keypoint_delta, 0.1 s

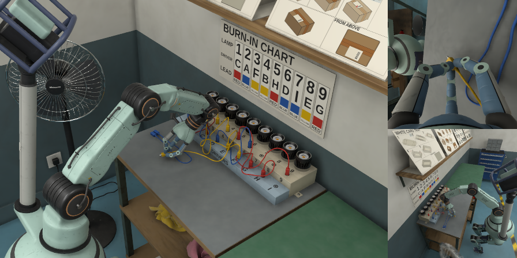R -106 1125 1450, -63 76 -14, 74 65 19, 4, tips 0 -5 144, 12 4 146, -12 3 146. Base. Camera 1161, 0 57 82, 100 0 0

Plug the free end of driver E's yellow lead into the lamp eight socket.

R513462488518518503527518510t500510494i474491483m526491483
